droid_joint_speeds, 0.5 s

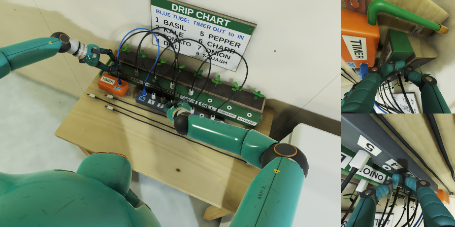R joints 75 35 -96 91 17 -40 -28, 544 1 772, 62 37 -70, -70 66 -27, 0, tips 0 -7 144, 12 -4 141, -12 14 146. L joints 57 58 -64 59 -49 40 -3, 613 301 801, 44 -57 -69, 89 36 27, 0, tips 0 9 144, 12 6 141, -12 -13 146. Torso joints 481. Base. Camera 91 -140 1567, 45 15 -88, 38 -92 3

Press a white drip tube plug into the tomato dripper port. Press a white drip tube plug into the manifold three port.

[0.02, -0.01, -0.03, -0.02, -0.02, 0.01, 0.04, 1.00, 0.000, 0.005, -0.005, 0.000, 0.000, 0.000, 0.000, 0.006, 0.009, 0.00, -0.02, 0.01, -0.03, 0.00, 0.00, -0.02, 1.00, 0.000, -0.006, -0.008, 0.000, 0.000, 0.000, 0.000, -0.005, 0.007, -0.001, 0.000, 0.000, 0.000]
